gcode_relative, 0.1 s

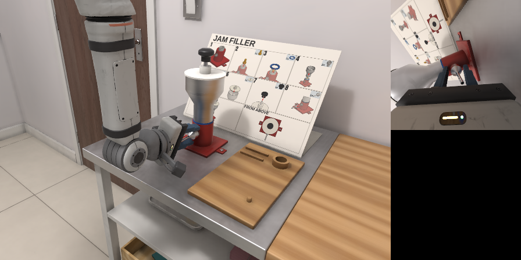R 617 232 901, 76 61 -22, -33 8 -94, 36. Camera 455 -395 1241, 24 86 -45, 97 -25 3

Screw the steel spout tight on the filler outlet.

G91 G1 X0.0 Y0.0 Z0.0 A-9.2 B-6.8 C2.9 S36.2
